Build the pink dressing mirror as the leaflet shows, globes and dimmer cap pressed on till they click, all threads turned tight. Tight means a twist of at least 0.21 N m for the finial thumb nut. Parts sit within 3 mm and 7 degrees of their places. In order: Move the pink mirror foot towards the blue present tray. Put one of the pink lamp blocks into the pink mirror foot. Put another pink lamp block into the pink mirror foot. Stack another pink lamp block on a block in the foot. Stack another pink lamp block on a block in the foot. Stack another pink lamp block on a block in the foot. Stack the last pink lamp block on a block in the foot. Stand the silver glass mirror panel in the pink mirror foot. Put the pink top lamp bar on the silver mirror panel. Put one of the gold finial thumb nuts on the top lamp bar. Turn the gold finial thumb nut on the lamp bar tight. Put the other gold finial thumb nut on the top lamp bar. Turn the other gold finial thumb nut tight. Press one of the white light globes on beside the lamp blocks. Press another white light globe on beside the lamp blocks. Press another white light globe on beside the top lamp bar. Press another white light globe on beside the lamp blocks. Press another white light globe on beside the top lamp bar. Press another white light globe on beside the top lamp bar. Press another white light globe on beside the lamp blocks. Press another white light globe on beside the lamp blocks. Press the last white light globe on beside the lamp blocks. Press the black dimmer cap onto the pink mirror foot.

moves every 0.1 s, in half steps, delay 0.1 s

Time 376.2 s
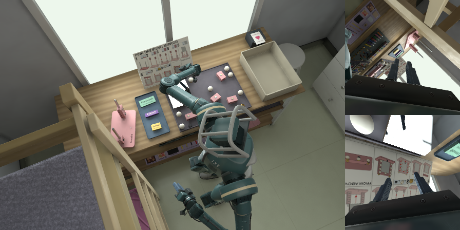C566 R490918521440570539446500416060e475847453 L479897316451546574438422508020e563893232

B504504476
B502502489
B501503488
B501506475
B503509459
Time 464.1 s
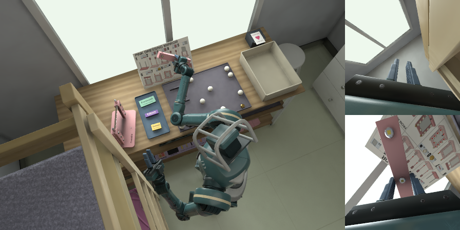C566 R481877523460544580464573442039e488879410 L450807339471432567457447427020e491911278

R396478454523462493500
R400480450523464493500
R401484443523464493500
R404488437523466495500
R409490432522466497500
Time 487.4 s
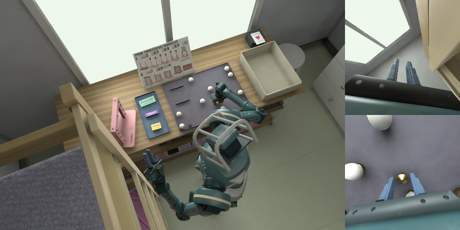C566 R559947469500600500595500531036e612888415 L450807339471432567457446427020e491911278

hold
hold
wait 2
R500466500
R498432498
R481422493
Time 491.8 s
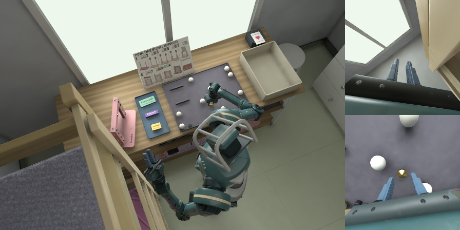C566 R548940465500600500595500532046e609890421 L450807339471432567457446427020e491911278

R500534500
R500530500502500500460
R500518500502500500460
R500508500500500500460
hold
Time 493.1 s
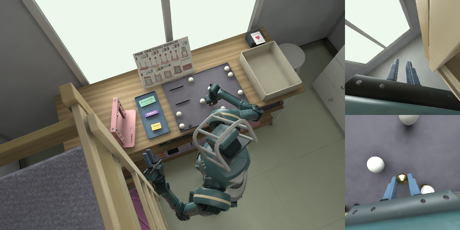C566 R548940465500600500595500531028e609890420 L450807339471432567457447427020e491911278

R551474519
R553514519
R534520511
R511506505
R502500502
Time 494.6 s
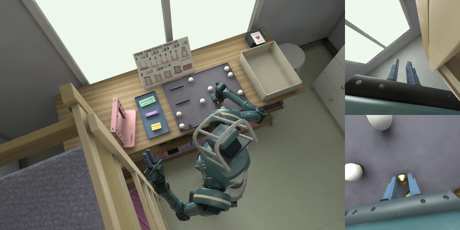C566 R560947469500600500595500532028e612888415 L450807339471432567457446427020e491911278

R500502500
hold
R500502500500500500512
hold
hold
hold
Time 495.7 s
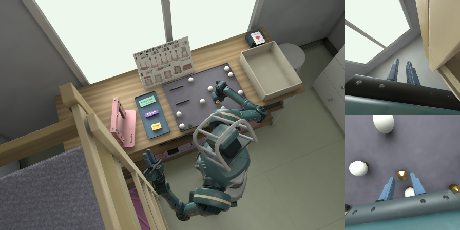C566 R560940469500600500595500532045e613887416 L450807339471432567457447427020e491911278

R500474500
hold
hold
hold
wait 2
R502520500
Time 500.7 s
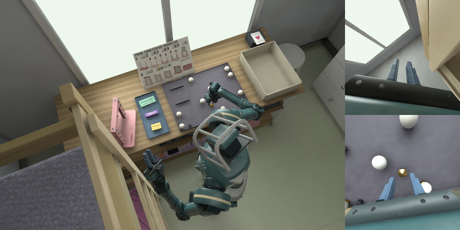C566 R548936465500600500595500532040e609889421 L450807339471432567457447427020e491911278

hold
hold
R500520500
R500538500
R502540500
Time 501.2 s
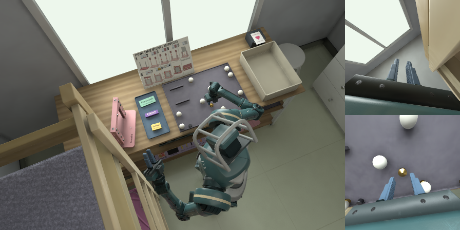C566 R548938465500600500595500531040e609889421 L450807339471432567457447427020e491911278

R502534502
R500532500
R500530500500500500460
R500520500
R500508500
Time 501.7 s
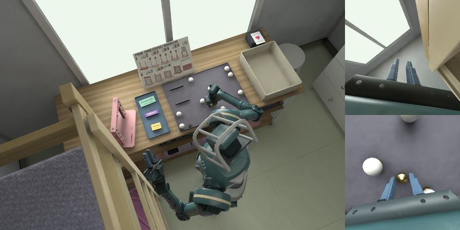C566 R548947465500600500595500531031e608891420 L450807339471432567457446427020e491911278

hold
hold
R500468500
R502434502
R519424507
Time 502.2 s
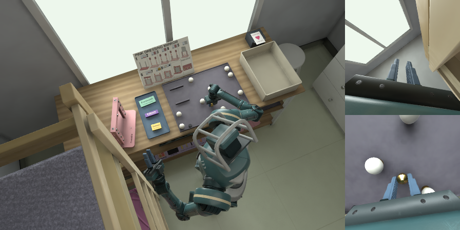C566 R548942465500600500595500531028e608891420 L450807339471432567457446427020e491911278

R540436512
R553474517
R553512519
R534518513
R511506505
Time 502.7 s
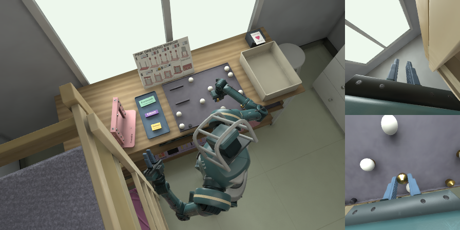C566 R558934469500600500595501532028e613886418 L450807339471432567457447427020e491911278

hold
hold
R500524498
R500546498
R500548500
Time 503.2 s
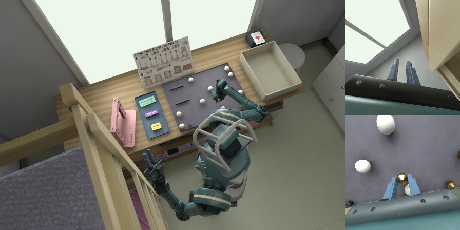C566 R560938469500600500595500531028e613886417 L450807339471432567457446427020e491911278

R500538500
R500530498
R500522500
R500512500
hold
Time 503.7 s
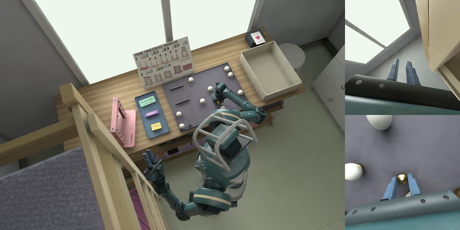C566 R560947469500600500595500532028e612889415 L450807339471432567457446427020e491911278

hold
R500502500500500498512
hold
R500502500500500500500
R500500500
R500486500
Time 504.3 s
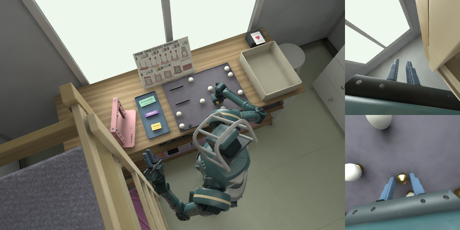C566 R560948469501600500595499532040e612889415 L450807339471432567457447427020e491911278

R500462500
R500446500
R500444500e510480513
R498458500
R500482500
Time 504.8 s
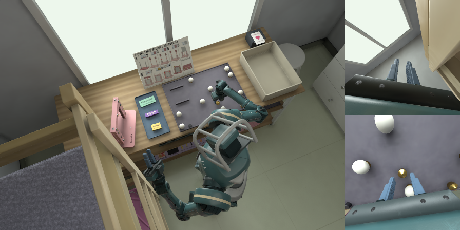C566 R560937469500600500595500532040e614886417 L450807339471432567457447427020e491911278

hold
hold
hold
R500518500
R500536502
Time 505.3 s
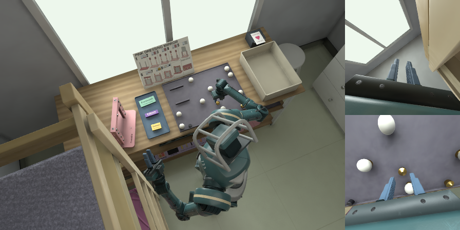C566 R560936469500600500595500532040e614885417 L450807339471432567457447427020e491911278

R500540502
R502536500500500502500
R502532500
R500530500500500500460
R498520500
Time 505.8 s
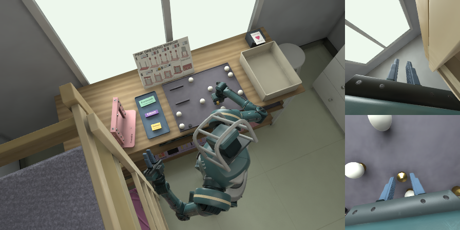C566 R560945469500600500595500532040e613887415 L450807339471432567457447427020e491911278

R500508500
hold
hold
R500468500
R498434498
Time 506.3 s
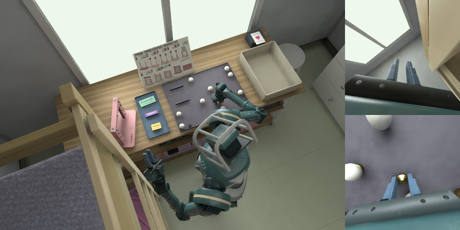C566 R560947469500600500595500532028e612888415 L450807339471432567457447427020e491911278

R479424493
R460436486
R445474484
R445512484
R466518489
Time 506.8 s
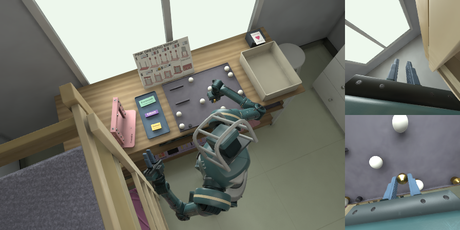C566 R552933466500600500595500531028e611887421 L450807339471432567457447427020e491911278

hold
hold
R500500500
R500504500
R500524500
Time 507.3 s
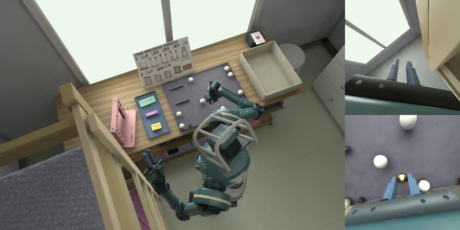C566 R548935465500600500595500532028e609888422 L450807339471432567457447427020e491911278

R498544500
R498546500
R500538500
R502530500
R500524500
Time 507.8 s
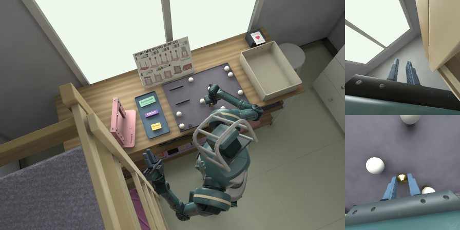C566 R548945465500600500595500532028e608890420 L450807339471432567457446427020e491911278

R500512500
hold
hold
R500502500500500502512
hold
hold
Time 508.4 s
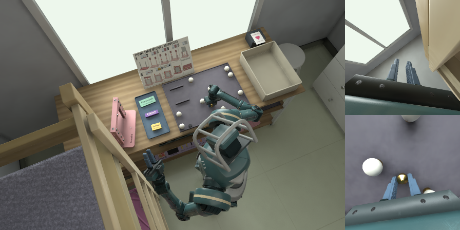C566 R548947465499600500595501532033e608891420 L450807339471432567457447427020e491911278

hold
R500484498
R500456498
R500442500500500500506
R500448500
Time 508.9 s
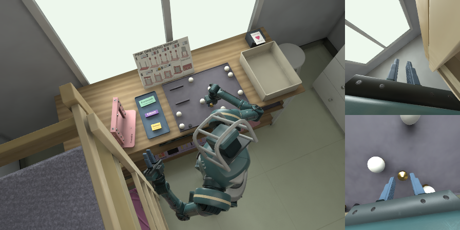C566 R548941465499600500595501532040e609890420 L450807339471432567457446427020e491911278

R500466500
R500484500
hold
hold
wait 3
R500520502
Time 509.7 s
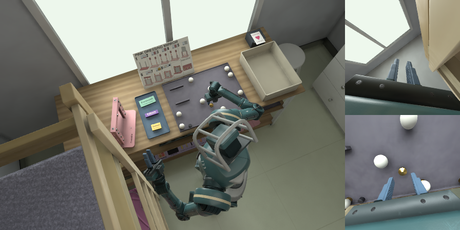C566 R548935465499600500595501532046e609889422 L450807339471432567457447427020e491911278

R500538502500500498500
R502540500
R502534500
R500532500
R500530500502500500460
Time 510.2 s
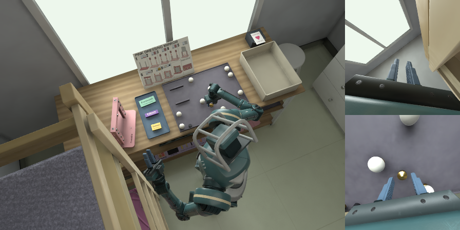C566 R548943465500600500595500532046e608890420 L450807339471432567457446427020e491911278

R500520500502500500460
R500508500500500500460
hold
hold
hold
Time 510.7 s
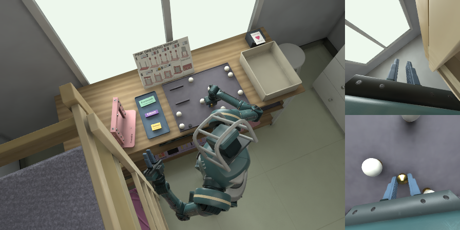C566 R548947465500600500595500532028e608891420 L450807339471432567457447427020e491911278

hold
R500466500
R502434502e512480512
R519422507
R540436512
R553476517
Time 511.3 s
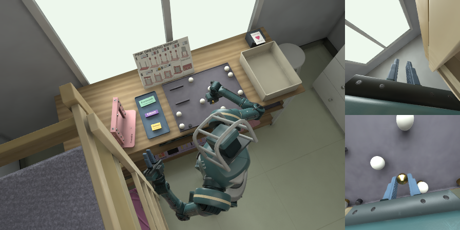C566 R551934466500600500595500532028e610888421 L450807339471432567457447427020e491911278

R553512519
R534518513
R513508504
hold
hold
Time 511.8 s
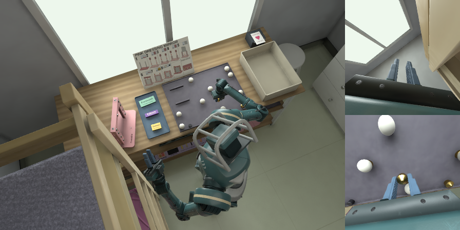C566 R560935469500600500595500532028e614885417 L450807339471432567457446427020e491911278

R498522500500502500500
R498544500
R498548500
R500538500
R500530498
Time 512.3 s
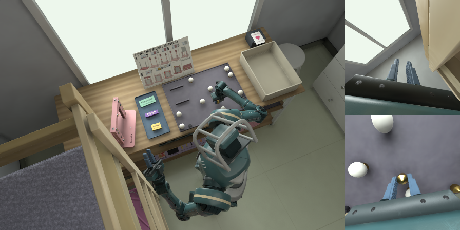C566 R559943469500600500595500531028e613887416 L450807339471432567457446427020e491911278

R500524500
R500514500
hold
hold
R500500500500500502512
hold
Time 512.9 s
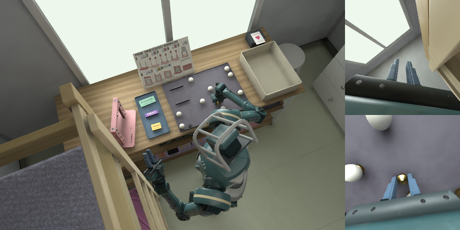C566 R559947469500600500595500531028e612888415 L450807339471432567457447427020e491911278

R500502500500500500500
hold
R500484500
R500452500
R500438500500500500506
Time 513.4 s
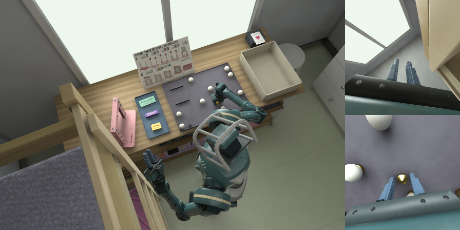C566 R559946469500600500595500531040e612888415 L450807339471432567457446427020e491911278

R500446500
R500466500
R500486500
hold
R500500500
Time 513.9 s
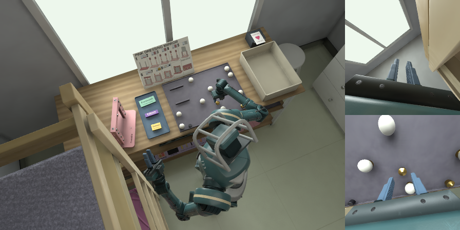C566 R559935469500600500595500531046e614885417 L450807339471432567457447427020e491911278

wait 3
R500520500
R502538500500498500500
R502540500
R500536500
R500534498
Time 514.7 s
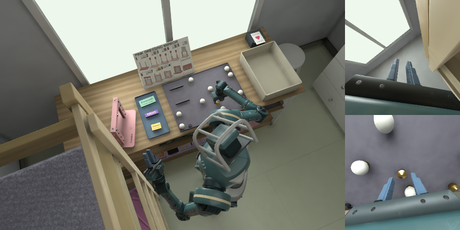C566 R560941469500600500595500532046e613887416 L450807339471432567457446427020e491911278

R500530498500500500460
R500518500500500500460
R500508500500500500460
hold
hold
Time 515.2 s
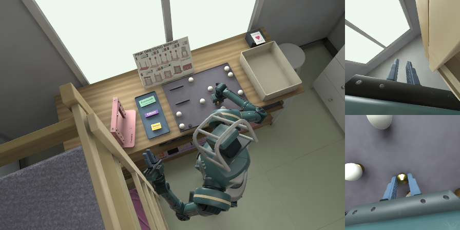C566 R560947469500600500595500532028e612888415 L450807339471432567457447427020e491911278

R500502500
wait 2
R500468500
R498434498
R479422493
R460434488
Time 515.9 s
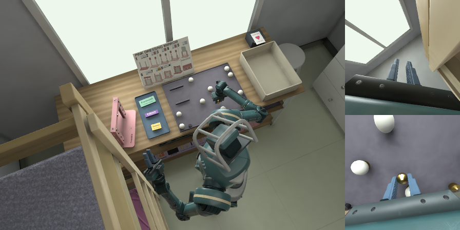C566 R559938468500600500595500532027e613887416 L450807339471432567457446427020e491911278

R447474483
R447514481e479510525
R466520489
hold
hold
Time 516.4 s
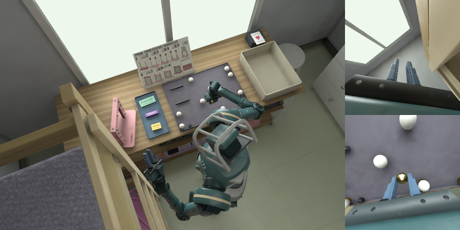C566 R548935465500600500595500532027e610888422 L450807339471432567457446427020e491911278

hold
R500524498
R500546498498502500500
R500546498
R500536500
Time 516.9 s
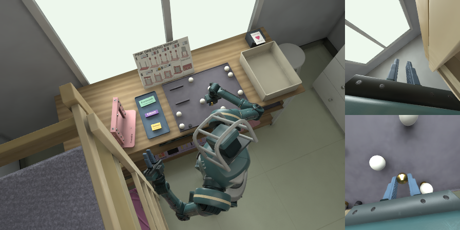C566 R548941465500600499595500531027e609889421 L450807339471432567457446427020e491911278

R500530500
R500524500
R500512500
R500504498
hold
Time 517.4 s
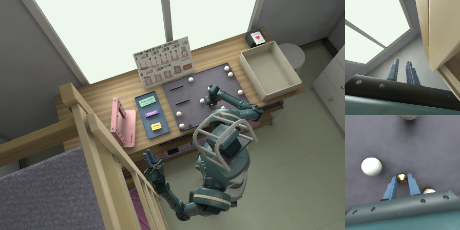C566 R548947465500600499595500531027e608891420 L450807339471432567457447427020e491911278

hold
R500502500500500500513
hold
hold
hold
R500482500
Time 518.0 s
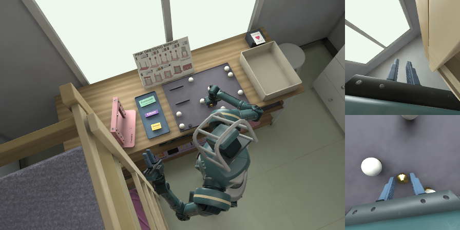C566 R548948465500600500595500531040e608891420 L450807339471432567457446427020e491911278

R500454500
R500442500500500500505
R500448502
R498464502
hold
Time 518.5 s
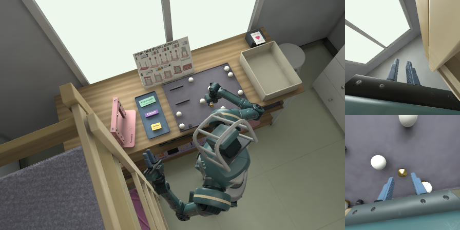C566 R548937465500600500595500531045e609889421 L450807339471432567457447427020e491911278

R500496500
hold
hold
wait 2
R500520500500498500500
R502540500
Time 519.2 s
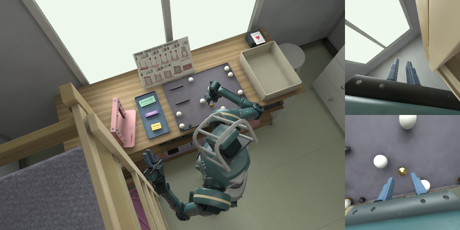C566 R548935465500600500595500531045e609888422 L450807339471432567457447427020e491911278

R502542500
R500536500
R500534500
R500530500502500500460
R500520500500500500460
